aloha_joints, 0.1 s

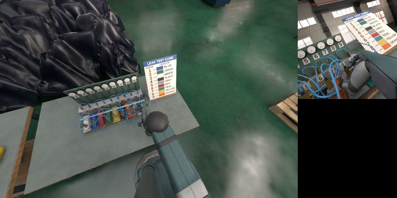R joints -95 75 103 -82 71, -29 613 868, -63 72 -28, 70 69 20, 11, tips 20 28 107, 17 66 107, 7 43 68. Torso joints 708. Base. Head 70 60. Camera -37 236 1643, 17 47 -87, 94 -34 0
[-1.655, 1.308, 1.802, -1.439, 1.233, 0.12, 0.020, 0.028, 0.107, 0.017, 0.066, 0.107, 0.007, 0.043, 0.068, 0.708, 0.000, 0.000, 0.000, 1.226, 1.046]

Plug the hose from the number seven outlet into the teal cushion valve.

[-1.646, 1.298, 1.832, -1.459, 1.233, 0.13, 0.018, 0.028, 0.107, 0.017, 0.067, 0.107, 0.007, 0.043, 0.073, 0.708, 0.000, 0.000, 0.000, 1.226, 1.046]
